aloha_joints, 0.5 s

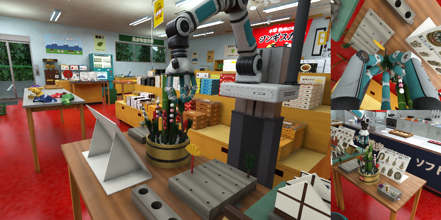R joints -4 30 92 8 58 103, 634 73 1084, 0 12 -99, -22 -97 -12, 34, tips 0 -23 146, 23 -7 146, 15 21 146, -15 21 145, -23 -7 146. Torso joints 761. Base. Camera 1084 579 1190, -58 -78 -22, -80 59 2
[-0.073, 0.524, 1.601, 0.142, 1.015, 1.790, 0.21, 0.000, -0.023, 0.146, 0.023, -0.007, 0.146, 0.015, 0.021, 0.146, -0.015, 0.021, 0.145, -0.023, -0.007, 0.146, 0.761, 0.000, 0.000, 0.000]

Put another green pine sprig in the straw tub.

[0.128, 0.594, 1.400, 0.175, 1.172, 1.542, 0.12, 0.000, 0.001, 0.131, -0.011, 0.004, 0.122, -0.005, -0.008, 0.123, 0.004, -0.006, 0.124, 0.011, 0.003, 0.122, 0.761, 0.000, 0.000, 0.000]
